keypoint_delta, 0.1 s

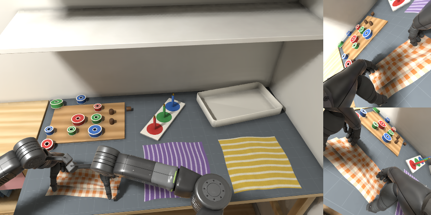R -177 829 514, 3 97 -23, -13 23 96, 81, tips 15 -1 125, 21 94 126, 4 95 125, -12 94 122, -27 93 108. L -358 828 540, -3 97 -23, -10 -23 -97, 79, tips 15 0 125, 21 -94 125, 4 -94 125, -13 -95 121, -27 -94 107. Base. Camera 855, 0 67 74, 100 -1 0

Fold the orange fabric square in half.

R501501502498500509501497488t500507500i500493500m500492500r500492500l500491502 L500501502500501509498497488t500493500i500508500m500507500r500509500l500509502 B500500500
